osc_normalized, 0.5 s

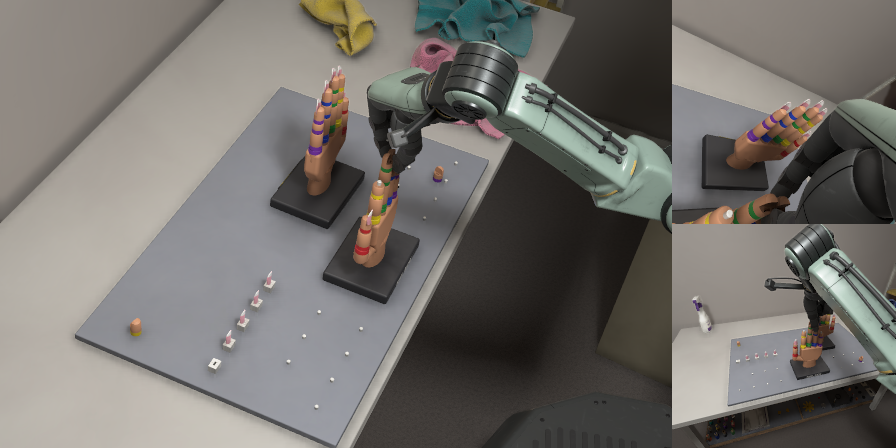R 514 -30 209, -6 -14 -99, 62 -78 7, 1, tips 21 42 148, 23 69 151, 8 54 76, -14 51 67. Base. Camera 524 1120 1154, 3 -73 -69, -98 -14 10

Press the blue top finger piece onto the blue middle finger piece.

[0.003, 0.002, -0.028, -0.001, -0.006, -0.026, 0.99, -0.022, -0.002, 0.003, 0.000, 0.000, 0.000, 0.000, 0.000, 0.000, 0.000, 0.000, 0.000, 0.000, 0.000, 0.000]
